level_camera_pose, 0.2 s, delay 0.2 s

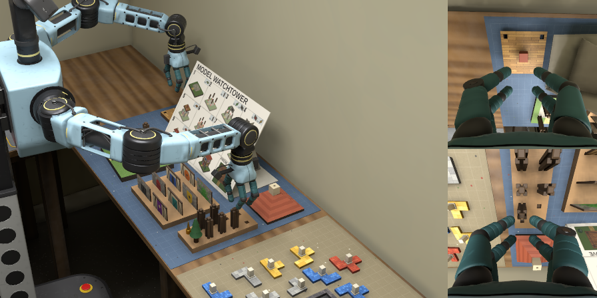R 48 1195 1592, -1 100 0, -52 0 86, 22, tips 19 -19 131, 19 19 131, -19 19 131, -19 -19 131. L -161 1161 2225, 0 100 0, 52 0 -85, 34, tips 19 25 131, 19 -25 131, -19 -25 131, -19 25 131. Base. Camera 1305, 0 54 84, 100 0 0
R512799648499600500448500586022t500500500i500500500m500500500r500500500 L460790806500600500552500415034t500500500i500500500m500500500r500500500 B500500500

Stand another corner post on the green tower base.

R512800648500600500448500586021
